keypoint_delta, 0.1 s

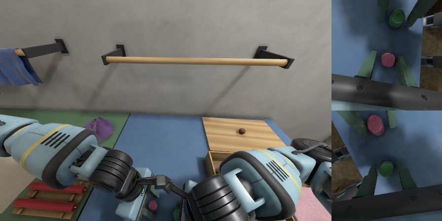R 39 454 71, -25 96 7, 27 0 96, 41. L -42 454 94, 38 92 -9, -26 1 -97, 41. Base. Head 0 38. Camera 483, 0 61 79, 100 0 0

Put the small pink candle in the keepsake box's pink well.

R501500499501500506499500497 L500500500502500505499500496 B500500500 E500500
